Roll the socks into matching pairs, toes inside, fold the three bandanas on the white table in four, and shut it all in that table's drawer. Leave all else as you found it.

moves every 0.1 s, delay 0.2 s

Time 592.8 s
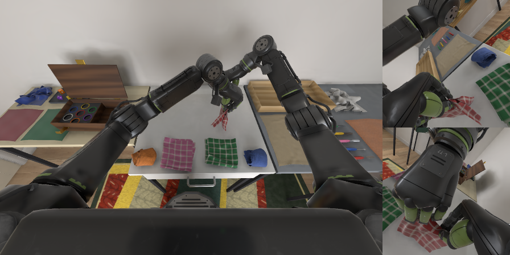C555 R541600369500600493400500499000t515534624i519549625m504548625r487547621l472549609e587574308 L541601348499599516400500499000t514461625i522447626m504450627r487452622l472451609e454578312 E500555

R496502499500500492500 L496502498501501492500
R494503499500499489500 L493504499500502489500
R494504499500499487500 L493504499500502487500
R494505499501499485500 L494505498500502486500
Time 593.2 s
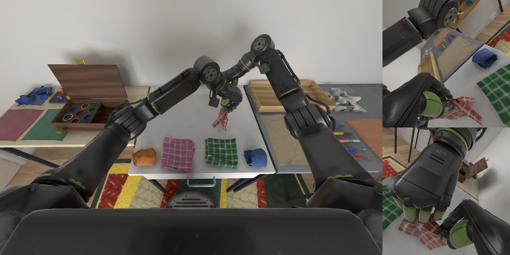C555 R540601369505600493400505499000t515534624i519549625m504548625r487547621l472549609e585573309 L541601347505599516400505500000t514461625i522447626m504450627r487452622l472451609e451580311 E500555

R495505499501499484500 L494506498500503485500
R495505498500499485500 L493506499500502485500
R495505499500499487500 L494506499500502486500
R496505499500499489500 L495505499500502488500
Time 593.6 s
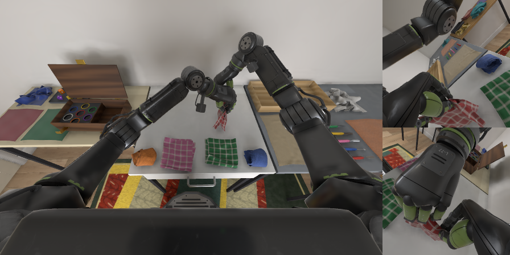C555 R539602369527596494404527497000t515534624i519549625m504548625r487547621l472549609e581570312 L540603347526595516403525503000t514461625i522447626m504450627r487452622l472451609e444589306 E500555

R497505499500499491500 L496505499500501491500
R498503499500500494500 L498504499500501495500
hold
R500500499
